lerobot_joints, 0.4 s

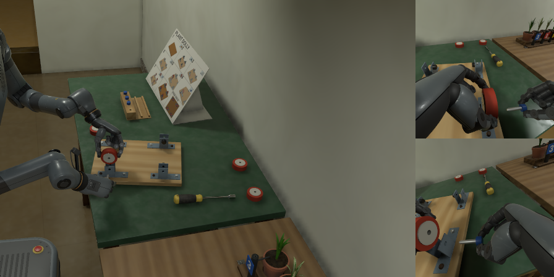R joints -24 13 -14 130 18 -56 53, 453 -164 862, 19 69 -70, 90 -40 -15, 3, tips 16 32 123, 25 59 125, 6 45 63, -14 43 57. L joints 9 22 -45 122 12 -64 70, 472 -53 913, -7 -61 -79, -100 2 7, 33, tips 15 -12 124, 26 -79 125, 6 -45 63, -14 -43 56. Torso joints 685. Base. Camera 428 -1487 2022, 22 78 -58, 97 -21 9
{"right_j1.pos": -24.3, "right_j2.pos": 12.9, "right_j3.pos": -13.5, "right_j4.pos": 130.3, "right_j5.pos": 18.5, "right_j6.pos": -55.5, "right_j7.pos": 53.5, "right_grip.pos": 3, "right_thumb_x.pos": 16.1, "right_thumb_y.pos": 32.5, "right_thumb_z.pos": 122.9, "right_index_x.pos": 24.6, "right_index_y.pos": 58.9, "right_index_z.pos": 124.8, "right_middle_x.pos": 5.6, "right_middle_y.pos": 45.2, "right_middle_z.pos": 63.4, "right_ring_x.pos": -13.6, "right_ring_y.pos": 43.0, "right_ring_z.pos": 56.6, "left_j1.pos": 9.1, "left_j2.pos": 22.1, "left_j3.pos": -44.7, "left_j4.pos": 121.9, "left_j5.pos": 12.1, "left_j6.pos": -64.0, "left_j7.pos": 69.8, "left_grip.pos": 35, "left_thumb_x.pos": 15.1, "left_thumb_y.pos": -12.2, "left_thumb_z.pos": 123.6, "left_index_x.pos": 26.5, "left_index_y.pos": -79.2, "left_index_z.pos": 124.5, "left_middle_x.pos": 5.6, "left_middle_y.pos": -44.7, "left_middle_z.pos": 63.5, "left_ring_x.pos": -13.6, "left_ring_y.pos": -43.0, "left_ring_z.pos": 56.3, "t1.pos": 684.6, "forward.pos": 0.0, "left.pos": 0.0, "turn_left.pos": 0.0}

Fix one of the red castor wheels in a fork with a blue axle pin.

{"right_j1.pos": -23.5, "right_j2.pos": 12.6, "right_j3.pos": -14.3, "right_j4.pos": 128.9, "right_j5.pos": 19.2, "right_j6.pos": -54.7, "right_j7.pos": 53.1, "right_grip.pos": 0, "right_thumb_x.pos": 20.3, "right_thumb_y.pos": 47.6, "right_thumb_z.pos": 117.9, "right_index_x.pos": 22.6, "right_index_y.pos": 42.0, "right_index_z.pos": 117.8, "right_middle_x.pos": 5.6, "right_middle_y.pos": 45.2, "right_middle_z.pos": 63.3, "right_ring_x.pos": -13.5, "right_ring_y.pos": 43.0, "right_ring_z.pos": 56.6, "left_j1.pos": 8.0, "left_j2.pos": 22.2, "left_j3.pos": -45.0, "left_j4.pos": 120.5, "left_j5.pos": 11.5, "left_j6.pos": -61.3, "left_j7.pos": 69.4, "left_grip.pos": 19, "left_thumb_x.pos": 23.6, "left_thumb_y.pos": -57.0, "left_thumb_z.pos": 109.7, "left_index_x.pos": 22.5, "left_index_y.pos": -36.7, "left_index_z.pos": 108.5, "left_middle_x.pos": 5.6, "left_middle_y.pos": -44.8, "left_middle_z.pos": 63.4, "left_ring_x.pos": -13.4, "left_ring_y.pos": -42.6, "left_ring_z.pos": 56.7, "t1.pos": 684.6, "forward.pos": 0.0, "left.pos": 0.0, "turn_left.pos": 0.0}
